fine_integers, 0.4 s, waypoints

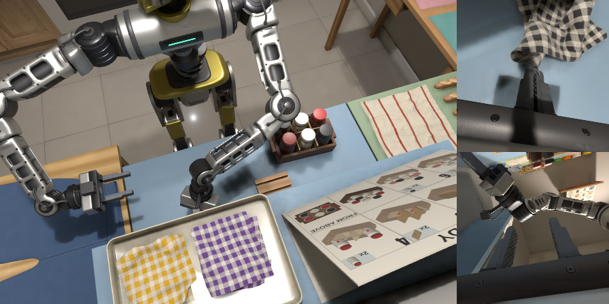R 386 -258 1047, 0 100 -8, -100 0 0, 46. L 518 -103 893, 45 -28 -85, -57 -82 -3, 2. Base. Camera 713 -22 1849, -38 7 -92, 28 96 -4
38646,-25792,104747,-12675,12709,11680,4608,51815,-10250,89295,27618,-8669,8010,184,0,0,0

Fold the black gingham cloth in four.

38673,-25790,104730,-12676,12716,11681,4608,48183,-8210,93424,27074,-10947,7453,226,1,-1,0
